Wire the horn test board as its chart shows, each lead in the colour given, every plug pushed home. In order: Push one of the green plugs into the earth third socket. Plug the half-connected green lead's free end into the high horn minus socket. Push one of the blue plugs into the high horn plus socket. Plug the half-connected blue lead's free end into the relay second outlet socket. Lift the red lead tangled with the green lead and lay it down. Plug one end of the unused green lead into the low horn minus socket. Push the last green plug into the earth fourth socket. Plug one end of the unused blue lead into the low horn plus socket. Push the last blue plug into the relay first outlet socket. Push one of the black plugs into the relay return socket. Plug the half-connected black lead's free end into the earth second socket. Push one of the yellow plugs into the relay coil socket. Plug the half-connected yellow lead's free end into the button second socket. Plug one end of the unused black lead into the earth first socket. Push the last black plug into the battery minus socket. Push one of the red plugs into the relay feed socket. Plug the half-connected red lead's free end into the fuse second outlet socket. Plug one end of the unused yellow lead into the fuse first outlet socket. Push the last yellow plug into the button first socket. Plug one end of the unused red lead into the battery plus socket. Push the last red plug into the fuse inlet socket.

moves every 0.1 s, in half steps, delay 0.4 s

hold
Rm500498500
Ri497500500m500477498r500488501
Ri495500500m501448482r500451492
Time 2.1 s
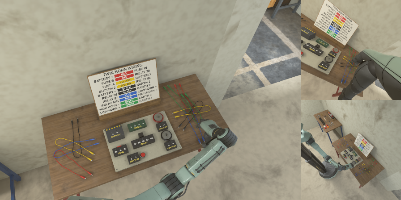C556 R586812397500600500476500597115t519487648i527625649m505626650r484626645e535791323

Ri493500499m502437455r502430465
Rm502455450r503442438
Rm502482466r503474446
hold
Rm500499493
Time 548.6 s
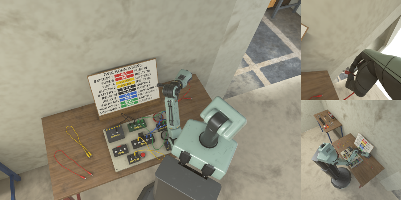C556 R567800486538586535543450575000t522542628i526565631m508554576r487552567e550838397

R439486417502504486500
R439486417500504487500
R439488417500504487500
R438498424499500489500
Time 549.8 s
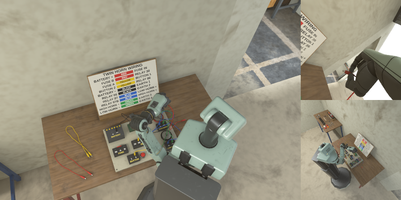C556 R530800440553575540526440576000t522542628i526565631m508554576r487552567e539845367

R433584476481470503500
R438586476479472499500
R445590477478476491500
R450594477477480485500
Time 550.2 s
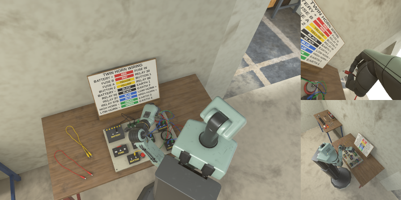C556 R515818434541580543509449586000t522542628i526565631m508554576r487552567e548848360

R452596477474482480500
R455596478475482477500t502510496
R457594477476480476500
R462588479480482479500
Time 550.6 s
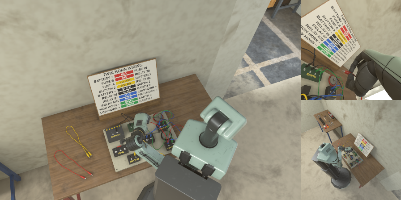C556 R502837429537585538490463592000t522542628i526565631m508554576r487552567e553849357

R469580484484486481500
R481566490489490488500
R490550494493494495500
R496538497
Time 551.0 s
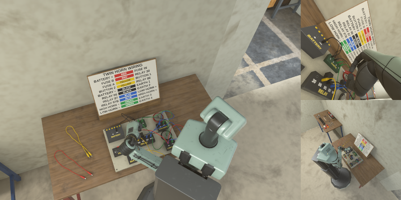C556 R493858423548583529473483595000t523543629i526565631m508554576r487552567e552849357

R499530498t502508496i501492495
R502522499i500493496
R500512500t501504498i500495498
hold
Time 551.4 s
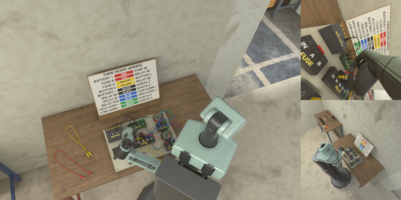C556 R489871421554580526466492594000t523543629i526565631m508554576r487552567e552849357

R500502500
R500500500
hold
hold
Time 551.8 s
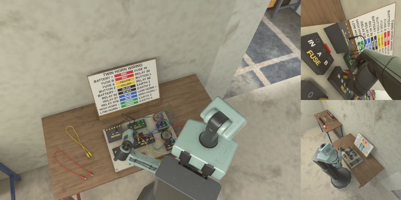C556 R489875421553580526466492594000t523542629i525565631m508554576r487552567e553849356

hold
R501504502503500492500
R503506505503500485500
R503506505502500483500
R502506504502500483500
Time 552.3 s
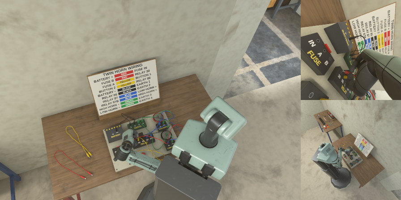C556 R489875421553581526466492594000t523542629i525565632m508554576r487552567e553849356

R502508504
R505506504501500497500
R505506506
R505506504
